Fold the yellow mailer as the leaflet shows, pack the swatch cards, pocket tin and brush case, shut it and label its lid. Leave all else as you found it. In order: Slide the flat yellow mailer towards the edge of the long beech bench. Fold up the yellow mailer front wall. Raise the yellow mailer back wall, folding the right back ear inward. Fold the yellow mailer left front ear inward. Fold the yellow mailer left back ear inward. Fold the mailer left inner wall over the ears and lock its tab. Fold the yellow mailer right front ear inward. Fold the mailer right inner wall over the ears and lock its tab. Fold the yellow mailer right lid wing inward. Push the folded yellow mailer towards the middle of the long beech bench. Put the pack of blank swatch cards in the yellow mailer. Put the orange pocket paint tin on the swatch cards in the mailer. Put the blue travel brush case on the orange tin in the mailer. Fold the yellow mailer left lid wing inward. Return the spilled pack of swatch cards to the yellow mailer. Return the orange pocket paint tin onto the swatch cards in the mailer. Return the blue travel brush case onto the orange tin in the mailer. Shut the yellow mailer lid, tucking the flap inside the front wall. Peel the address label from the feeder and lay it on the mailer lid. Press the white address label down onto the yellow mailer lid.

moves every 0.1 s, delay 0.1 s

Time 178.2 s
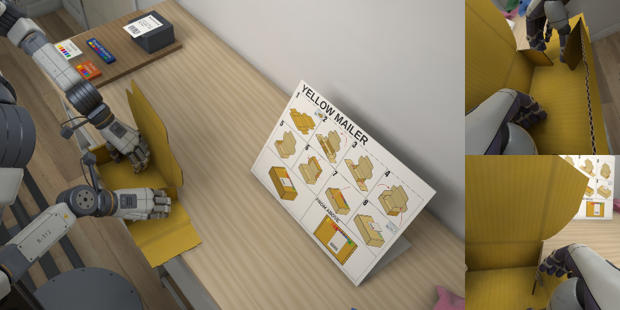C550 R449747422511587547599486502052t516519625i521584626m504588625r488594622l472594608e382690327 L428752457501600500412500548054t515487624i521419626m504418626r487418622l473416609e351674521

R543495461500488500500t499484499i500506499r500495500l500497501e562482447 Lm500500501
R529494453504485502500t499477499i500511499m500506500r500501500l500501499e557464437
R513497459507489504500t499482499r500501500 Li500495500m500500501
R502500479t500491500 Lt497500500
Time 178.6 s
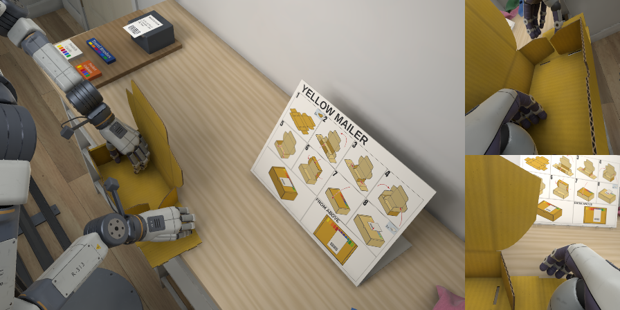C550 R463745405502586551598487517070t515505624i521590625m504591625r488592622l473590609e405684307 L428752456500600500412500547054t515488624i521420626m504418625r487418622l473416609e351674521

R499500496501499501500
Li500494500
hold
hold
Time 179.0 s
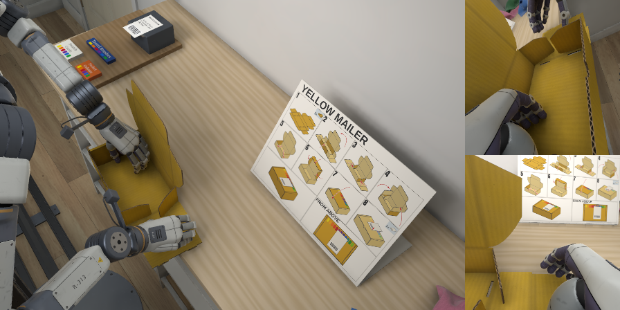C550 R463745402499584554598489519078t515500624i521593625m504593625r488594622l473591608e407678301 L428752457500600500412500547054t515487624i521418625m504418625r487418622l473416609e351674521

L501501500500500500500t497501500m501501501
hold
Lt500501500i500499500
L500501501t502500500i500504500
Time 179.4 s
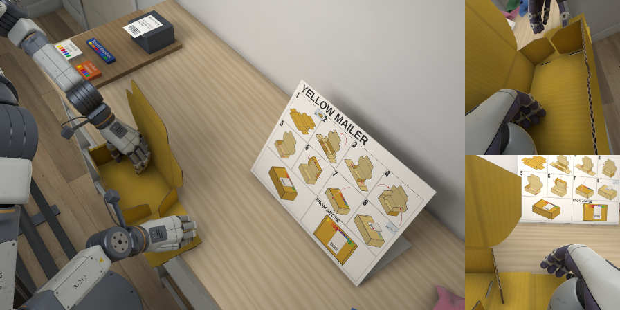C550 R463745403499584553598489519078t515500624i521593625m504593625r488594622l473591608e407678301 L428752456501600500412501547057t513488624i521414625m505420626r487418622l473416609e350674521

hold
R500500495501499501500 L499503501500500501500m499499500
R499500486504497503500 L497508502501500503500
R495501473508495505500 L495511503i500501500
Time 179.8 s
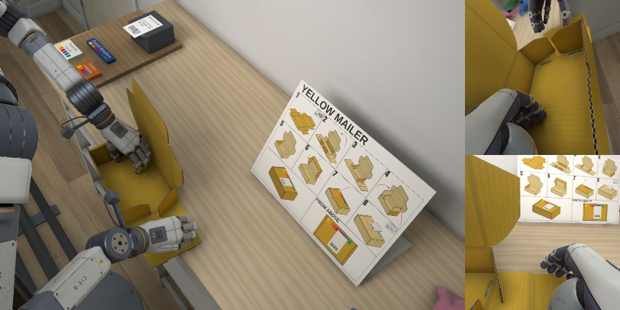C550 R463745401498584554597489520078t515500624i521593625m504593625r488594622l473591608e408678301 L428752457500600500412500547055t514488624i521418625m505419625r487418622l473416609e351674521

R488505459515495510500 L495511504501500503500t501500500m499499501
R483508450520495514500
R481511447521496515500
R484518456518497513500 Li501502500
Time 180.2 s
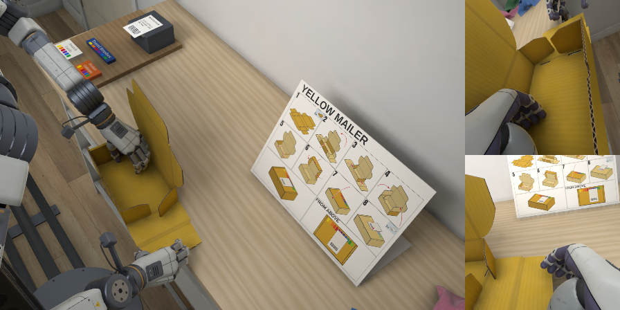C550 R457746384482569571597499525078t515500624i521593625m504593625r488594622l473591608e405666293 L428752457500600500412500548055t514487624i521417625m504419625r487418622l473416609e351673521

R491535474512498508500
R497543495 Lt502501500i501503500
R495533515501499501500
R492514522
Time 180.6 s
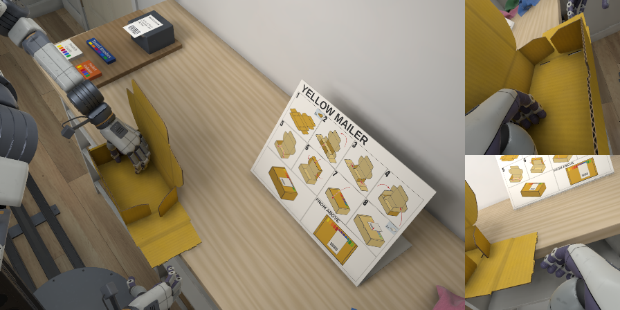C550 R453759376474556579596505528078t515500624i521593625m504593625r488594622l473591608e403670295 L428752457500600500412500548055t514488624i521418625m504419625r487418622l473416609e351673521

R493497517e493503504 Li501503501
R497483509500500498500e491493497
R498470505501500497500e489484490 Lt502501501i500504501
R497460506501499496500 Li500504500m499499501
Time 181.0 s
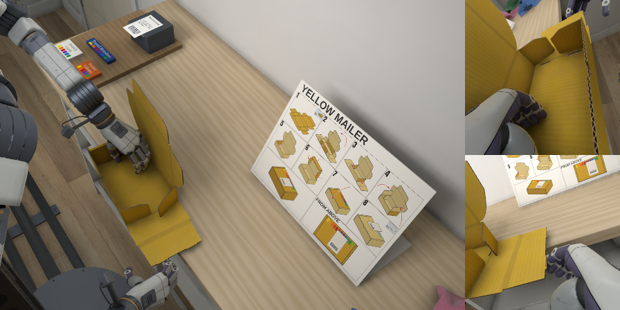C550 R451757382475556579596503528078t515500624i520593625m504593625r488594622l473591608e401672298 L428752457500600500412500548055t515488624i521418626m504419625r487418622l473416609e351673521

R495456511500496497500i501501500
R493454516499491498500
R491456520497486498500 Li500504500
R490459524494481497500i501500501 Li500505500
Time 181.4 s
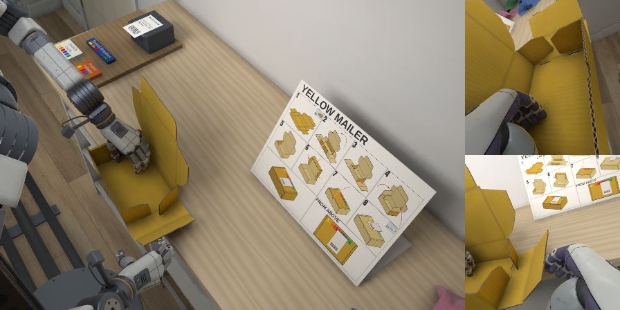C550 R448739386470558576593500536078t515500624i520594625m504593625r488594622l473591608e403662290 L428752457500600500412500548055t515488625i521418626m504419625r487418622l473416609e351673521

R490465529492476495500i502500501
R491472528492475494500i502499501 Lm499498501
R494484522493480494500
R495491516494485495500i500499500
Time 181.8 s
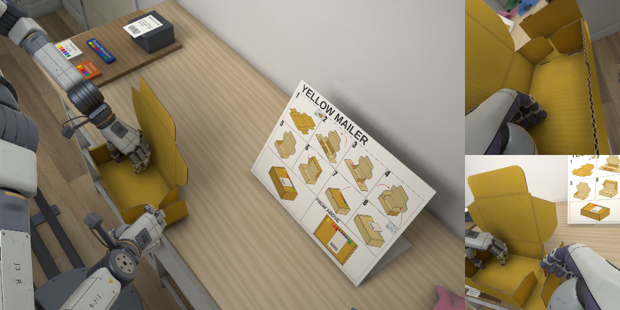C550 R443726395454568557577499563078t515500624i522594626m504593625r488594622l473591608e432649286 L428752457500600500412500548055t515488625i521418626m504419625r487418622l473416609e351673521

R496494513495487496500i499500499
R497494513496487496500 Lt501500500
R499496510496490496500 Li501506499
hold
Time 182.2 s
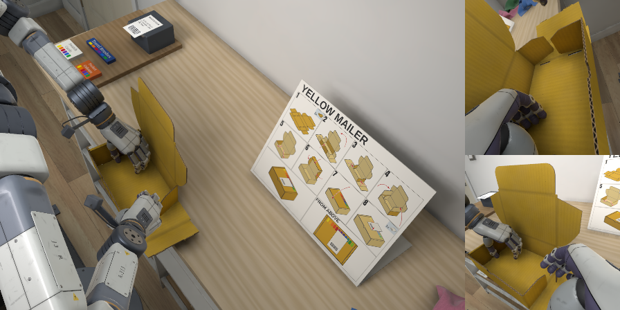C550 R441724400449574543564499577078t515500624i521593625m504593625r488594622l473591608e454644292 L428752457500600500412500548055t515488625i521418626m504419625r487418622l473416609e351673521

Lm500497501
Lt501501500
Li500500501m500498502
R502501502t500505500i500494500m500495500r500495500l499496501 L496511503i499500501
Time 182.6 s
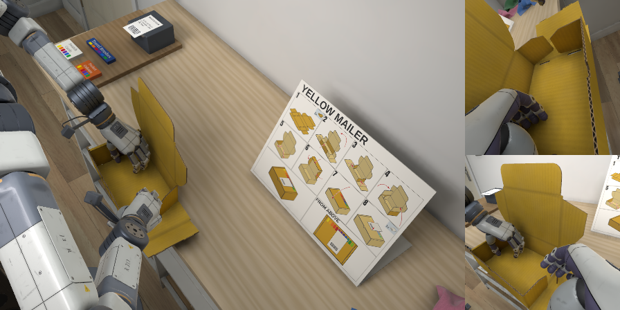C550 R441723400449576541563500578078t515500624i521593625m504593625r488594622l473591608e459642294 L428752457499600501412499548052t515487624i522422625m504418625r487418622l473416609e351673521

R511505507495503497500e506505506 Li499499501
R521510511490506492500t500505500i500494500m500495500r500495500e509512511 Li499498501
R527514514486508490500t500505500i500495500m500495500r500495500e506521512 Li499497501
R526523514486507491500t500501500i500498500m500499500e500532513 Li499496500
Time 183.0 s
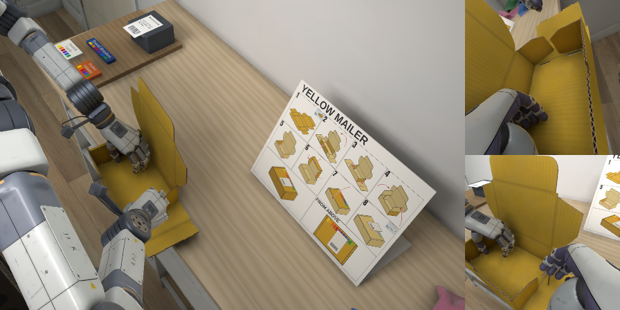C550 R446726403457582537567502574068t515505624i521587625m504588625r488588622l473584611e461644296 L428752457500600500412500548052t515487624i522423625m504418625r487418622l473416609e351673521

R524532514488506492500t500509500i500494500m500498500e496540515 Li499495500
R518540511493504495500t500502500i500499500m500498500
R511542508t500508500i500495500m500497500 Lt501502500i499495500m501499502
R498530509t500498500i500502500m500499500 Li499494500
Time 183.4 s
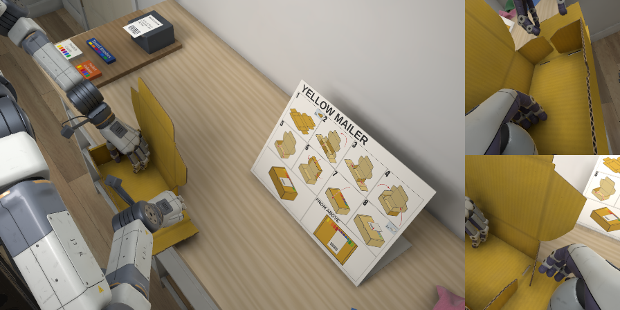C550 R455740408467590528572506569058t515511624i521583625m504585625r488585622l473584611e460658302 L428752457500600500412500548053t515487624i521422625m504418625r487418622l473416609e351673521

R487512512 Li499494500
R480501517 Li500495500
R480499522
R485499526
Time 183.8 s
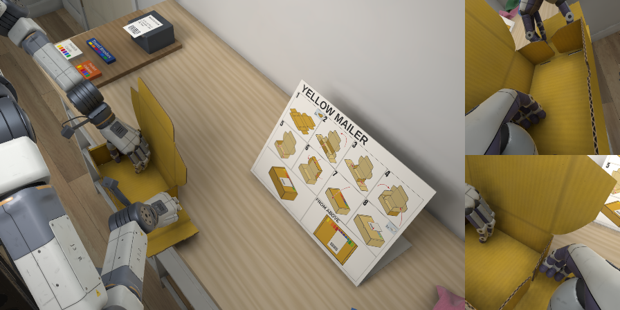C550 R450745413467590528573505569060t515509625i521584625m504585625r488585622l473584611e455668305 L428752457500600500412500548056t516488624i520417625m504418625r487418622l473416609e351674521

R491500528
R498501527 Li501500501
R501501526 Li501501501m499499502
R505501522t501501500i500500501 Lt500501500
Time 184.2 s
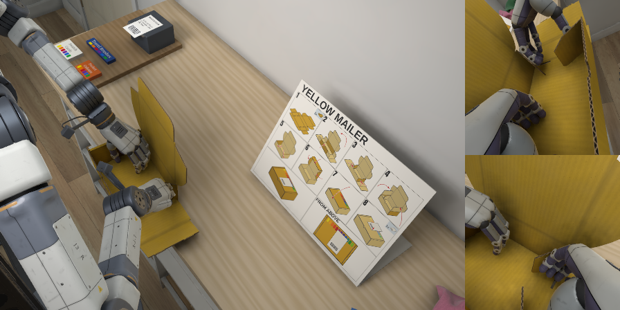C550 R446745423467590528573505569061t514509624i521584625m504585625r488585622l473584611e453678312 L428752457500600501412500548056t516488624i521416626m505419625r487418622l473416609e351674521

R505501517 Li501502500
R505501510 Lt499497500i501500500m499500500
Lt499492500i500502500m501502500
R503501503i500500499 Lt499489499i500504499m501503499
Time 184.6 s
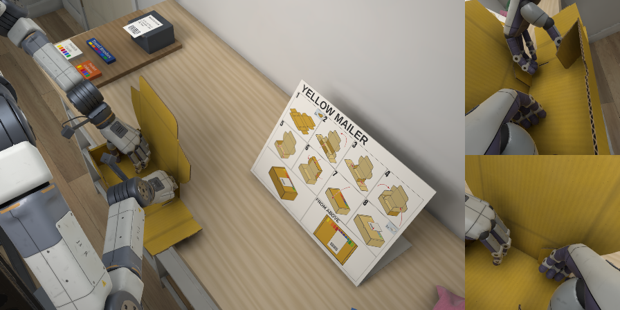C550 R447745429467590528573505568059t515509624i521585626m504582625r488585622l473584611e453682317 L428752457500600501412500547055t516488624i521416626m503419625r487418622l473416609e351674521

Rm500503500
Rm500504500 Lt500494500i501505500m500502500
Rt501500500 Lt501500500m500499500
Lt500503501m500498501
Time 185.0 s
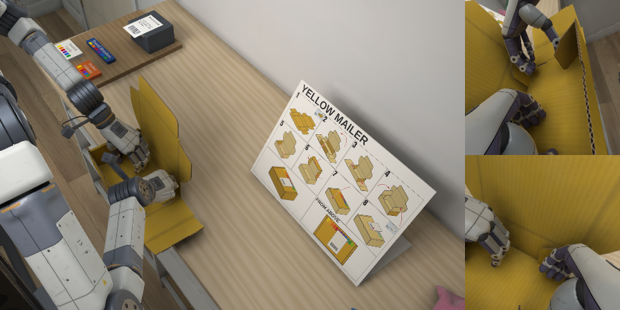C550 R448746429467590528573505568059t515510624i521584625m504584625r488585622l473584611e453682318 L428752457499600500412499547046t515480624i521417625m504422624r487418622l473416609e351674521

R502500499499499500500e507495500 Lt500504501
R502500494499496500500t501499500m500503500 Lt500505501
R503499489500495500500 Li500502500
R501500485
R500500484m500501500 Lt500506500i500501500
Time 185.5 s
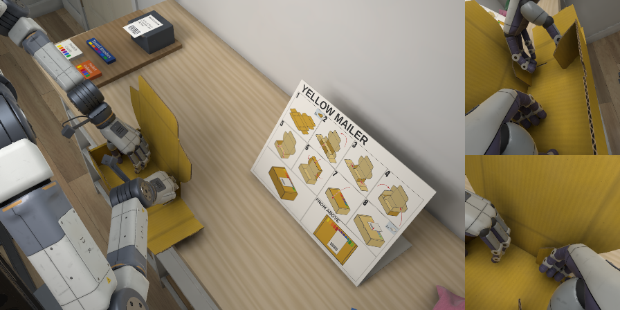C550 R448745427467590526570505571060t515510624i521585625m504586625r488585622l473584611e456679316 L428752457499600500412499547046t515481624i521418625m504421625r487418622l473416609e351673521

R500500486t500499500m501500500
R502500488m500498500 Lm500497501
R503500490
R504500491
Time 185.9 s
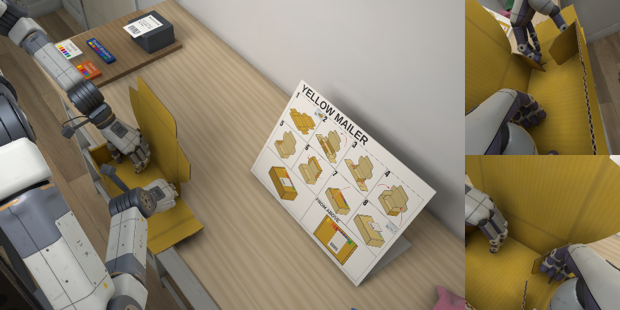C550 R448745420466590526569505572061t515510624i521584625m504586625r488585622l473584611e456674312 L428752457499600500412499547048t515483624i521418625m504422625r487418622l473416609e351673521

R505500492
R506501492
R506501492
R507501491
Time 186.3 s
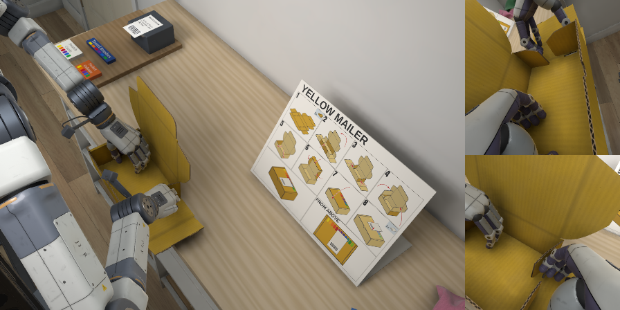C550 R450745417466590527569505572061t515509624i521584625m504585625r488585622l473584611e457671309 L428752457499600500412500547048t515483624i521418625m504421625r487418622l473416609e351673521

R508500492
R510496488
R511483479501501501500
R511476471502502502500
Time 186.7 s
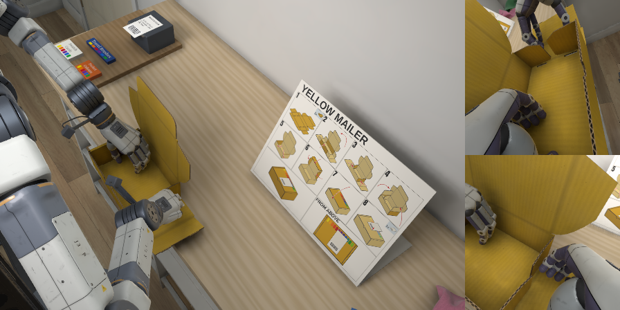C550 R453745413466590527569505572061t515509624i521584625m504585625r488585622l473584611e458667306 L428752457499600500412500547048t515483624i521418625m504421625r487418622l473416609e351673521

R508481468504504504500
R505490469507506506500e496465480
R503494469508507507500
R502496471507506506500
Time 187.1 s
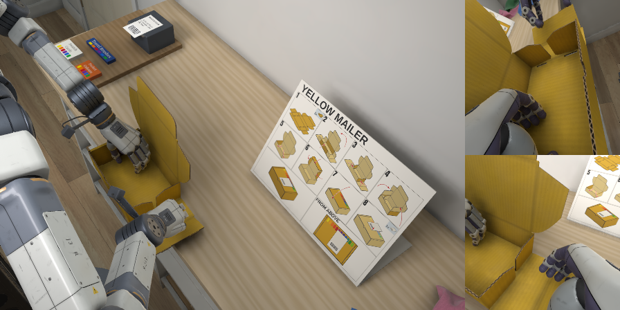C550 R456737400464587534573504568061t515509624i521584625m504585625r488585622l473584611e459651297 L428752457500600500412500547048t515483624i521418625m504421625r487418622l473416609e351673521

R502497473507506506500
R502497474507506506500
R503501471508507507500
R505508465510509509500
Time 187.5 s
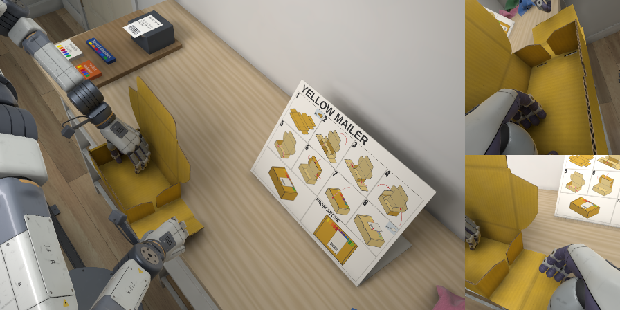C550 R457735389460579546578504562061t515509624i521584625m504585625r488585622l473584611e449644289 L428752457499600500412500547048t515483624i521418625m504421625r487418622l473416609e351673521

R506520464512510510500
R506534474513509509500
R502540492511507507500
R495533512506504504500
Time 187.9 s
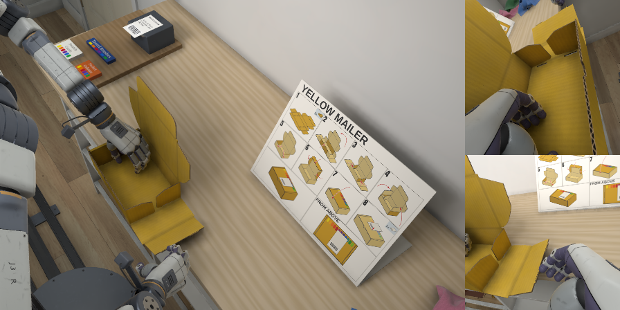C550 R459742377457565562585505553061t515509624i521584625m504585625r488585622l473584611e430651286 L428752457500600500412500547049t515483624i521418625m504421625r487418622l473416609e351673521

R491521520
R494509514500500500500
R498503505500500500500
hold
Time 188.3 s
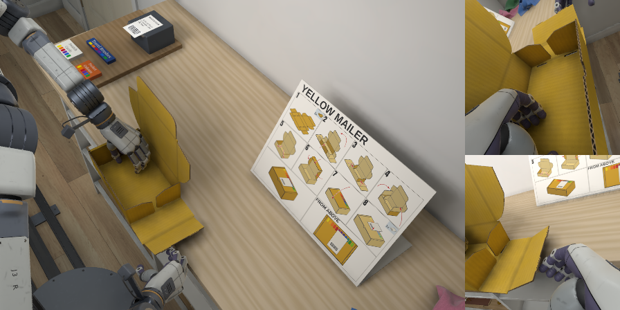C550 R456751382457560568586505550061t515509624i521584625m504585625r488585622l473584611e426663291 L428752457500600500412500547049t515483624i521418625m504421625r487418622l473416609e351673521

hold
R496493507500500499500
R492484515501500498500
R489474520501498497500
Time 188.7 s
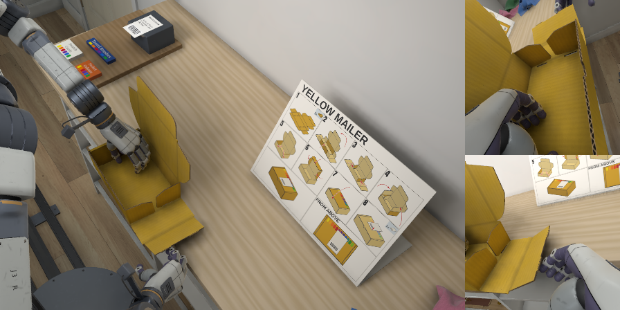C550 R456750382457560568586505550061t515509624i521584625m504585625r488585622l473584611e425663291 L428752457500600500412500547049t515483624i521418625m504421625r487418622l473416609e351673521

R489468522500496496500
R488467525499492496500
R488470529497489496500
R487475532496486496500i501500501
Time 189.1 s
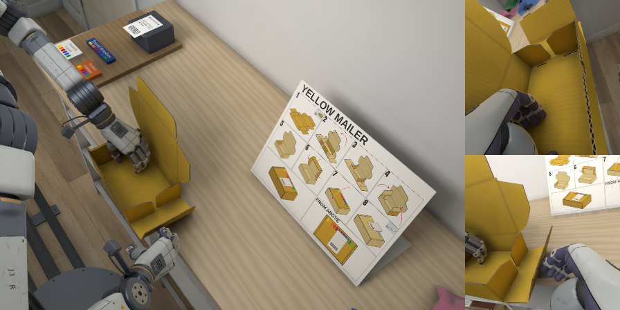C550 R451738391457562565584500555060t515509624i520584625m504585625r488585622l473584611e428657288 L428752457500600500412500547049t515483624i521418625m504421625r487418622l473416609e351673521

R487479533495484496500
R490487526495486496500
R495493518496489496500
R496497513497490497500i501502500
